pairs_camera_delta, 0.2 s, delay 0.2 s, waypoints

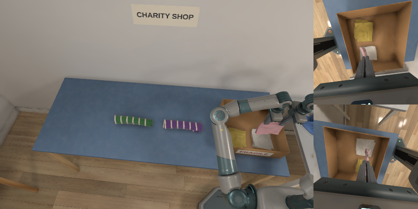R 798 120 1240, -11 52 85, -10 84 -53, 4. L 704 114 1248, 13 54 83, 11 -84 53, 3. Base. Camera 2245, -2 -53 -85

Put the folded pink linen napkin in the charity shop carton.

R: position x=+20 y=-30 z=+45 rotation rx=+0.1 ry=+0.1 rz=+0.0 grip=+2 | L: position x=+19 y=-31 z=+45 rotation rx=+0.3 ry=+0.0 rz=-0.1 grip=+1 | base forward=+0 left=-1 turn_left=+0.0
